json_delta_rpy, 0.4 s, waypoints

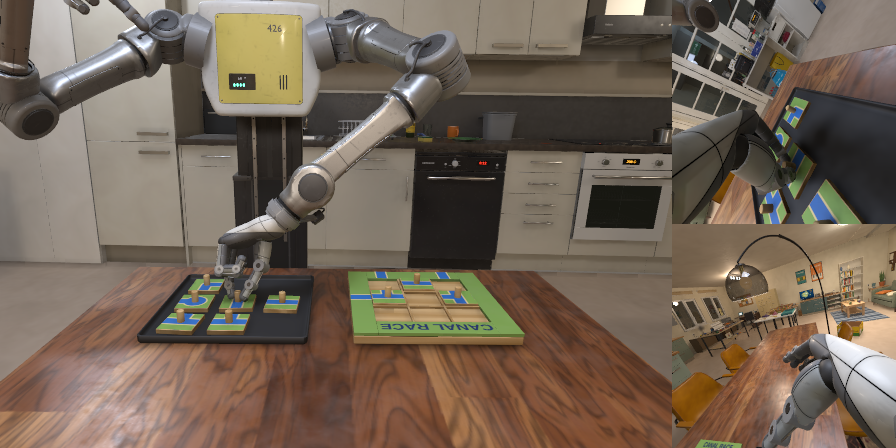R 594 -150 493, 22 75 -62, 98 -18 13, 104, tips 9 -10 133, 25 112 135, 7 113 135, -11 113 131. L 585 2 30, 34 -16 -93, 30 95 -6, 0, tips 17 -38 134, 17 -62 136, 7 -47 79, -11 -43 70. Camera 1333 140 351, -97 5 -25, 5 100 1

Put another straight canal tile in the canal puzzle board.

{"right": {"position": {"x": -0.1, "y": -0.3, "z": 0.1}}, "left": {"position": {"x": 0.1, "y": 20.8, "z": 35.0}, "rotation": {"roll": 0.2, "pitch": 0.6, "yaw": 6.1}, "thumb": {"thumb_x": 1.1, "thumb_y": -8.5, "thumb_z": -2.1}, "index": {"index_x": 1.1, "index_y": 7.1, "index_z": -2.0}, "middle": {"middle_x": 0.0, "middle_y": 0.0, "middle_z": -4.9}, "ring": {"ring_x": 0.0, "ring_y": 0.0, "ring_z": -4.3}}}
